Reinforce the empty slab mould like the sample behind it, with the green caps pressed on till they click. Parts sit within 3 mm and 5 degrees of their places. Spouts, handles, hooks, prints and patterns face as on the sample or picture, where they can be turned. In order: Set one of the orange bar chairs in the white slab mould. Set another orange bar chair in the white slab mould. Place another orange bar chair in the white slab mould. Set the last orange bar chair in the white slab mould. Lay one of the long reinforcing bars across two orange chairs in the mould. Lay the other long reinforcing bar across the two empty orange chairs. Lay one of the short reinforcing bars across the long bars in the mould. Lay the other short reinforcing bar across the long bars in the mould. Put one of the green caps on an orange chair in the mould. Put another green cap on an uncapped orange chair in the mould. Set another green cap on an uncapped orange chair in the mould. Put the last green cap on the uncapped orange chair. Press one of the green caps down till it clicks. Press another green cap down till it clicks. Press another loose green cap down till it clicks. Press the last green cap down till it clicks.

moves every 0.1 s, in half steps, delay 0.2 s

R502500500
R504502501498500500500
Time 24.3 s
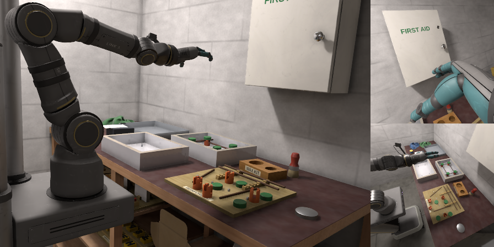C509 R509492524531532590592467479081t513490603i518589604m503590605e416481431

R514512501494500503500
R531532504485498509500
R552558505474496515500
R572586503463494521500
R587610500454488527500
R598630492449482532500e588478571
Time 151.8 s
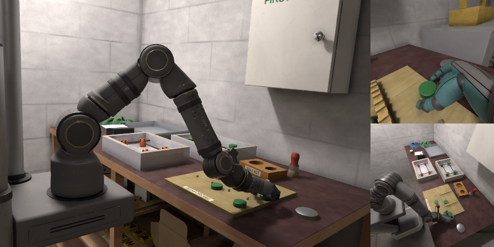C509 R566589476533564569590500456033t513508605i513570605m506537562e482498464

Rt500504500i500495500
Rt500504500i500495500
Rt500504500i500495500
Rt500504500i500495500
Rt500504500i500495500
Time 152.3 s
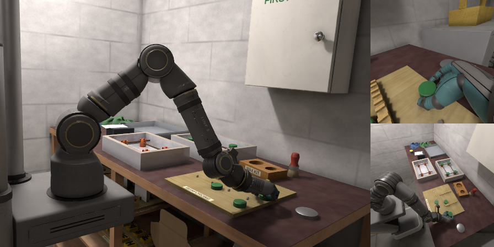C509 R566589476533564569590500456025t513513605i513563605m506537562e482498464

Rt500501500i500498500
Rt500506499i500495499m500500499
Rt501510498i501491498m500500497
Rt501511498i501490498
Rt500512498i501488498m500500497
Ri501488497m500500497
hold
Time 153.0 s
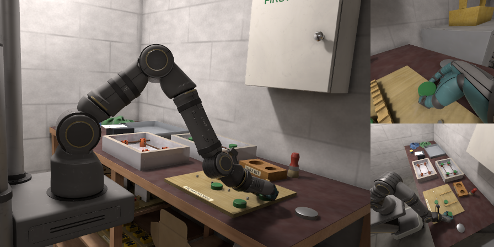C509 R566589476533564569590500456020t513516604i513560605m506537560e482498464

Rt501512498m500500497
hold
R500496500
R500480500m500500498
R500460500
R500430500
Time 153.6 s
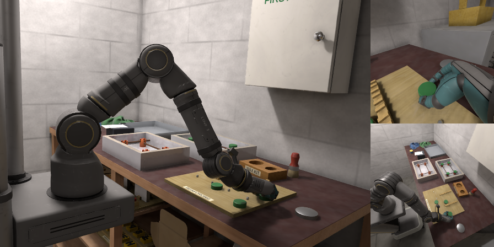C509 R566589476533564569590500456020t513515605i512560605m506537555e482498464

R495404505m500501498
R476394523
R451398544500498500500
R425418569500492500500
R406442585500488500500
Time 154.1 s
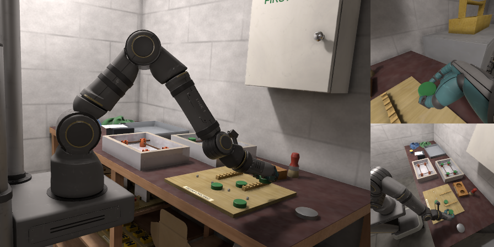C509 R565574477534564569590500456021t513515605i512560605m506538553e474490460

R396464595500482500500
R391480602500478500500
R389490602500476500500
R389498604500476500500
R389500602500474500500
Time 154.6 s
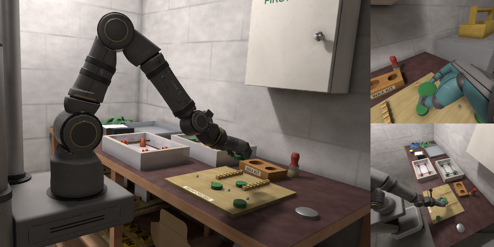C509 R546564495527564572594500465021t513515605i512560605m506538552e456480458

R389500602500474500500
R389500602500474500500
R387500602500474502500
R387500604500474502500
R389500604500474502500
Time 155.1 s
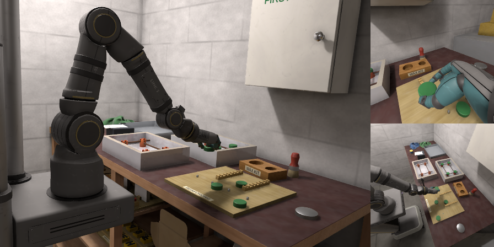C509 R523564515515564575598499481021t513515605i512560605m506538552e447477456

R389500602500476500500
R389500602500476500500
R389500602500476500500
R389500604500474500500
R389500602500474500500
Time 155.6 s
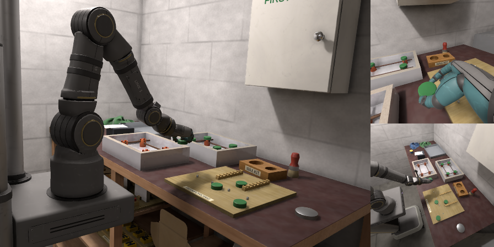C509 R501564535502564576600499497021t513515605i512560605m506538552e443477457

R389498604502474500500
R387498602502474502500
R387498604500474502500
R389500602500474502500e486514554
R389502602500476500500e484518558
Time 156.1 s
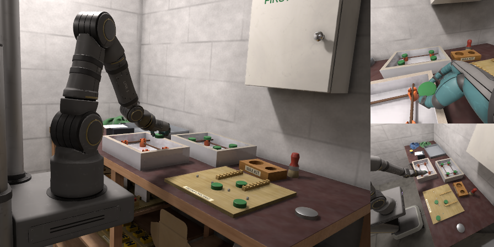C509 R478564556489564576599499515021t513515605i512560605m506538552e442478464

R389508602500478500500t500512498e481524564
R391514602500482500500
R399526592500486500500
R411536580
R435544557502494500500
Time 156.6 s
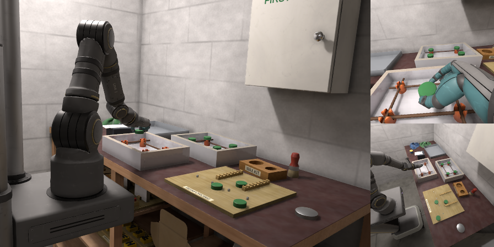C509 R456565576478565573596499529021t512515605i512560605m506538552e439482475

R460544536
R481532518
hold
hold
hold
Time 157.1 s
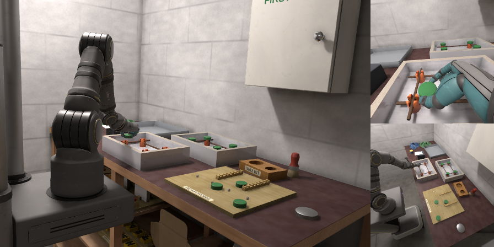C509 R445573586476564573595499533021t512516605i512560605m506538552e436489487

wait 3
R504498497
R506498497
hold
R504498497
hold
hold
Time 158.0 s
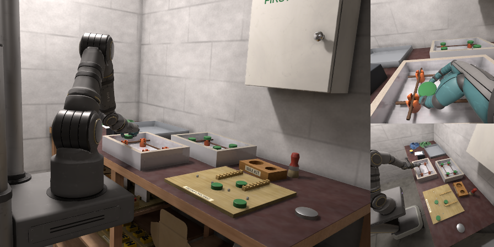C509 R445573586476564573595499533021t512516605i512560605m506538552e437489488

R494502511498500500500
R484504523
R474508537498502500500
R471512542498502498500
R474518537
R483524528
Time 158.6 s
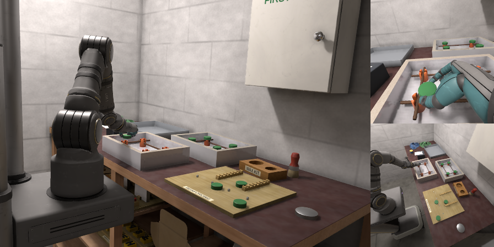C509 R442574590476565572595499532021t512516605i512560605m506538552e436491489

R490526514
R497524505
R500518500
hold
hold
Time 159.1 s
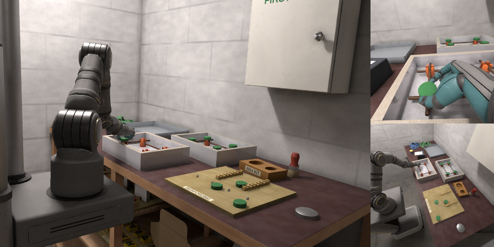C509 R439579594477566572595499532021t512516605i512560605m506538552e434496495

hold
R502500500
hold
Rt500506499i501494499
Rt499500500i500500501
Rt500499500i500501500
Rt500498500i500501500
Rt500498500i500502499
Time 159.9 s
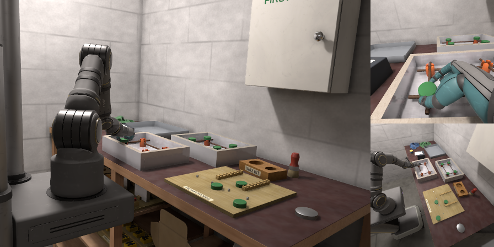C509 R439580594477565572595499532022t512515605i512560605m506538552e434496495

Rt500497500i500503500
Rt500493500i500509500m500499504
Rt500495500m500498506
Rm500498506
Rm500500505
R502490500m500500504
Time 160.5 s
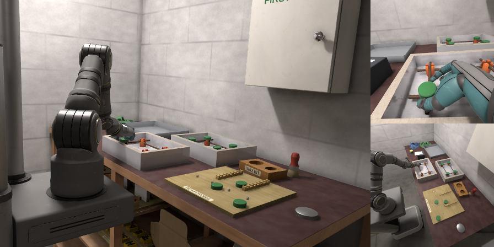C509 R439580594477566572595499532032t512508605i512569605m506537556e434496495

R502472500
R502450498t500501500
R502428498
R514424487
R531434472m500500501
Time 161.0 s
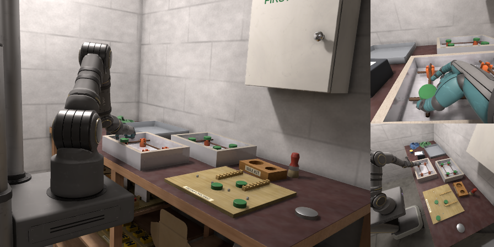C509 R439577594477566572595499532033t512508605i512571605m506536562e434495494

R558452449
R582468426
R599480410500502500500
R610488400500504500500
R611494396500506502500
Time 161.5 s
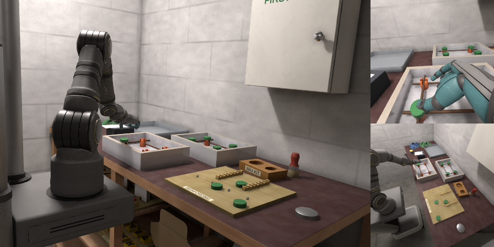C509 R446565588477565572595499532033t512508605i512571605m506536562e436487484

R613498396500508502500
R610500394
R610500392500508500500
R608502390498508500500
R605502389498508500500
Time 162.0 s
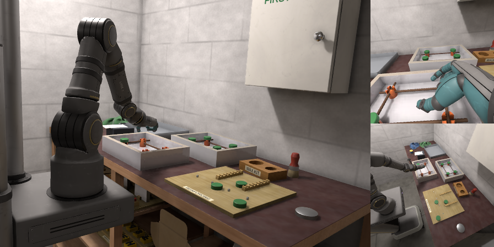C509 R468563568479565573596499528033t512508605i512571605m506536563e442480470

R603500387498508500500
R600500384500506500500
R598500382500506500500
R594500381500506502500
R591500379500508502500
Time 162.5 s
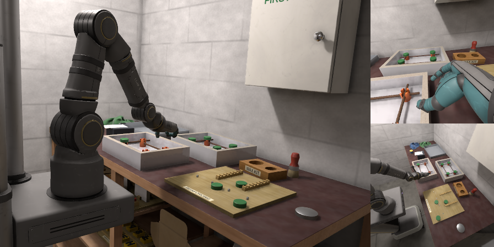C509 R488563547483565574597499523033t512508605i512571605m506536563e443477459

R589502378500508502500
R587500376500508500500
R584502374498506500500
R582500373498506500500
R580500371498506500500
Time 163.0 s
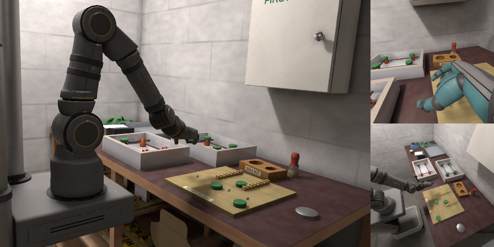C509 R507563523486564575598500518033t512508605i512571605m506536563e444477453

R577500370500508500500
R575502366500508500500
R572502364500508500500
R570500365500508502500
R566502364
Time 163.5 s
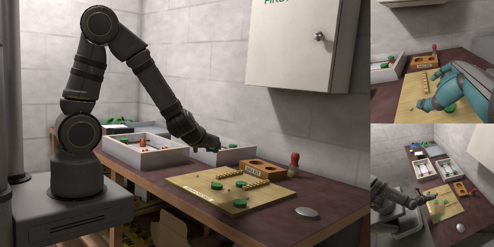C509 R523563497490564576599500513033t512508605i512571605m506536563e449478452

R566506364500506500500
R564516364500506500500e581534497
R563528366500506500500
R557546380
R548564397498504500500
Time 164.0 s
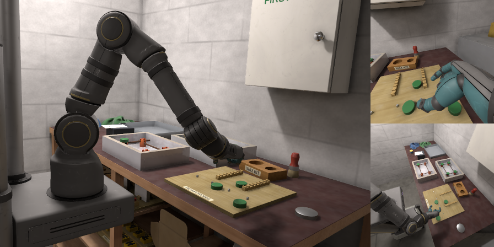C509 R536564470493564577600500509033t512508605i512571605m506536563e462481450

R535572426
R522568455
R510552478
R505530493
hold
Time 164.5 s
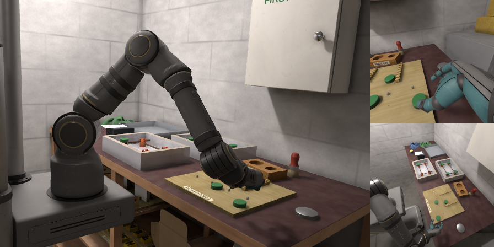C509 R545575451494564576600501507033t512508605i512571605m506536563e479492447

hold
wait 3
R498500502
hold
hold
hold
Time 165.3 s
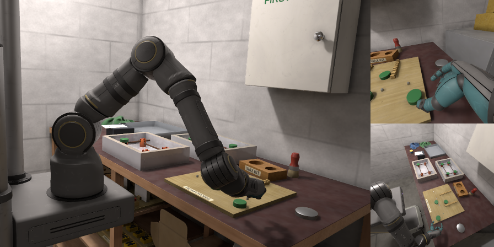C509 R546579450495564576600500506033t512508605i512571605m506536563e482495447

hold
R498506521
R497514539
R496530556
R496544558
R498550543502500500500
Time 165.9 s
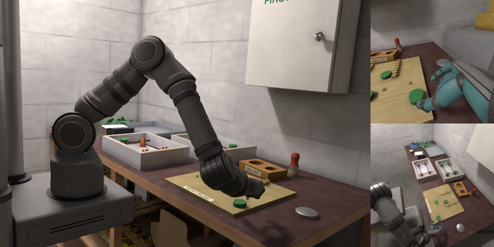C509 R545580453495564576600500507033t512508605i512571605m506536563e481495448

R498546525
R500532510
hold
hold
hold
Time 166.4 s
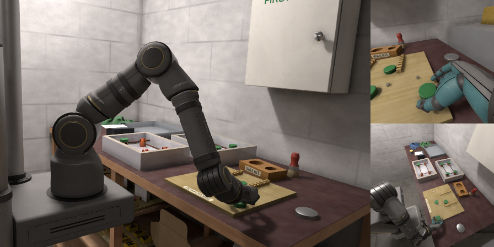C509 R545588460495564577600500506033t512508605i512571605m506536563e485498450

hold
Rt500505500i500495500
hold
Ri500495500
Rt500504500i500495500
Rt500504500i500495500
Rt500504500i500495500
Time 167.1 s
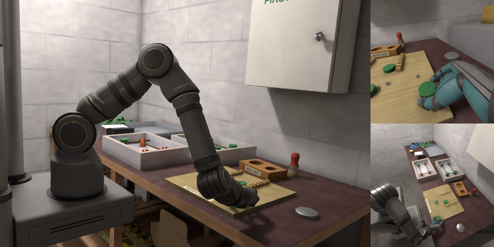C509 R545589460495564577600500506026t512512605i512566605m506536563e485498450

Rt500504500i500494500
Ri501496499
Rt501507499i502493499m500500498
Rt501511498i502490498m500500497
hold
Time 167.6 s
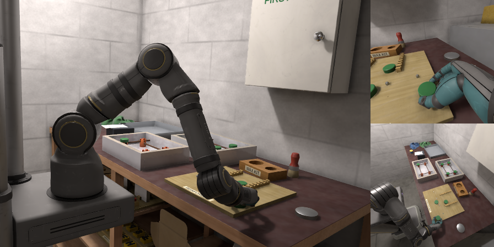C509 R545589460495564577600500506022t512515605i512561606m506536563e485498450

Rt501512498i501488498m500500497
Rm500500497
hold
Rm500500497
hold
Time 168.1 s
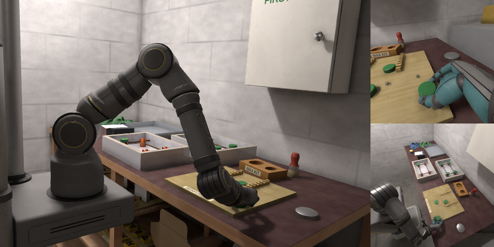C509 R545589460495564577600500506020t513516605i513561606m506536557e485498450

R500496500
R500482500m500500498
R498460502
R496430509
R490404520m500501499
R478394545500498500500
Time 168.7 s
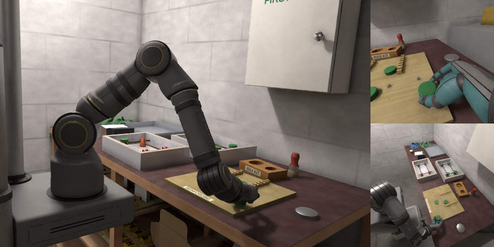C509 R545586460495564577600500506020t513516605i513561606m506536554e484497450

R463398574500496500500
R450418601500492500500
R441440619500490500500
R436464628500488500500
R433480634500488500500
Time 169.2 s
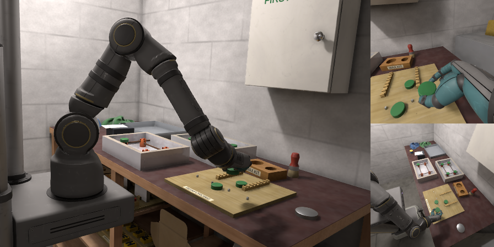C509 R539567472494564577600500508021t513516605i513561606m506537553e467484452

R432490635500488500500
R432496637500488500500
R432498637500488502500
R432500637500488502500
R432500637500490500500
